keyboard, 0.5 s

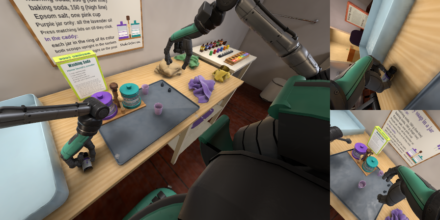R 62 202 433, 0 100 0, -84 0 55, 48, tips 15 15 124, 24 78 126, 6 78 125, -10 40 66, -22 39 59. L -257 470 150, 18 93 -33, 88 0 48, 15, tips 15 -26 125, 15 -68 125, 6 -44 74, -10 -40 66, -22 -39 60. Base. Head -42 42. Camera 494, 6 73 68, 100 -8 0

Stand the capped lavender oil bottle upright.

R> x1 L> x15 thumb 3 -31 -13 index 5 30 -13 middle 0 0 -3 ring 1 0 -3 little 1 -1 -3
